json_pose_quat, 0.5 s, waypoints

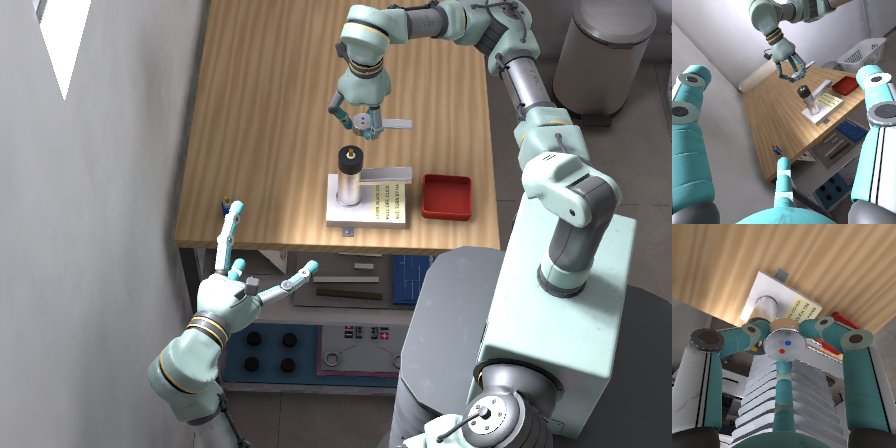R 420 -365 195, 0 0 -100, -96 -27 0, 33, tips 0 -24 145, 22 13 146, -21 12 146. L 462 41 335, -11 -99 -7, -99 11 -2, 142, tips 0 82 147, 71 -41 147, -71 -41 147. Base. Camera 126 766 1535, 17 -55 -82, -95 -31 1
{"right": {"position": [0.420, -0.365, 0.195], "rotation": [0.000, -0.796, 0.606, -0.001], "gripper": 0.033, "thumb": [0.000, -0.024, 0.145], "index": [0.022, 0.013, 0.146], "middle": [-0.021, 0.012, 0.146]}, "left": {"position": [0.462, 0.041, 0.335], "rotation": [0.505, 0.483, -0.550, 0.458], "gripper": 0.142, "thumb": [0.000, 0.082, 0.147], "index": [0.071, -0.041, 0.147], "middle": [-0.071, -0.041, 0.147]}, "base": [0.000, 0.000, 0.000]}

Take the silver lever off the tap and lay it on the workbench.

{"right": {"position": [0.410, -0.441, 0.095], "rotation": [-0.001, -0.796, 0.605, -0.002], "gripper": 0.018, "thumb": [0.000, 0.010, 0.124], "index": [-0.020, -0.011, 0.112], "middle": [0.020, -0.011, 0.111]}, "left": {"position": [0.461, 0.041, 0.335], "rotation": [0.505, 0.482, -0.550, 0.458]}}
